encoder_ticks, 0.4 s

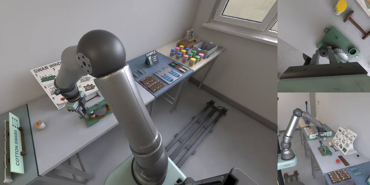R joints -3 22 15 111 -8 48 -22, 491 121 116, 0 0 -100, 69 -72 0, 29. Torso joints 444. Base. Camera -6 99 675, 53 -43 -73, -64 -77 0
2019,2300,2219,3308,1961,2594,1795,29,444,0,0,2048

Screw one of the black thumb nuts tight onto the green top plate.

1916,2294,2096,3310,2024,2589,2321,21,444,0,0,2048
